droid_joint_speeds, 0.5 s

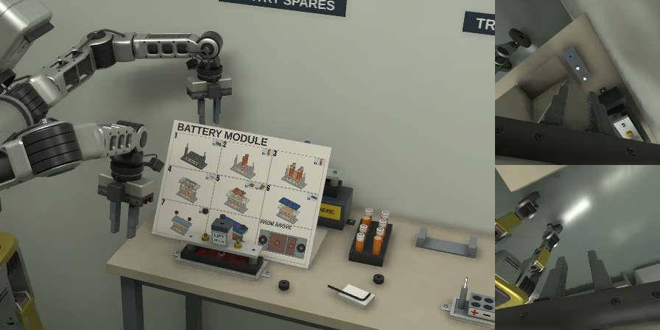R joints 117 1 -111 96 -62 78 12, 348 27 196, -5 -17 -98, 95 -30 0, 32. L joints 128 74 -125 74 -81 95 -60, 418 537 239, 0 -1 -100, 84 55 -1, 29. Torso joints 477. Base. Camera 842 -1295 1078, -15 88 -46, 98 18 3

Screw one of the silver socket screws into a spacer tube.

[0.00, 0.00, 0.00, 0.00, 0.00, 0.00, 0.00, 0.71, -0.62, -0.01, 0.05, 0.00, 0.02, -0.58, 1.18, 0.74, 0.000, 0.000, 0.000, 0.000]
